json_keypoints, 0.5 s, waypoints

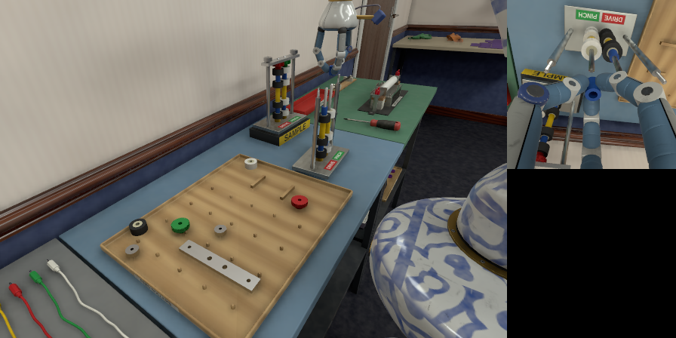R 461 -301 1048, 0 0 -100, 37 93 0, 10, tips 0 -12 146, 12 6 146, -12 7 146. Base. Camera 184 442 1220, 50 -69 -52, -82 -57 -4
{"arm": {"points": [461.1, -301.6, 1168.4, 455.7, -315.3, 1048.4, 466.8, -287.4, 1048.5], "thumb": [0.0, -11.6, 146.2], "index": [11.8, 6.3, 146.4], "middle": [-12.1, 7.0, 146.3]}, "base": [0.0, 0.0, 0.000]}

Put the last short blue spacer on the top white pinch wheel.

{"arm": {"points": [459.6, -302.6, 1129.0, 456.0, -311.7, 1009.0, 463.4, -293.2, 1009.1], "thumb": [0.0, -3.4, 142.0], "index": [1.3, 0.0, 140.2], "middle": [-1.8, 1.6, 140.6]}, "base": [-0.1, -0.1, 0.000]}
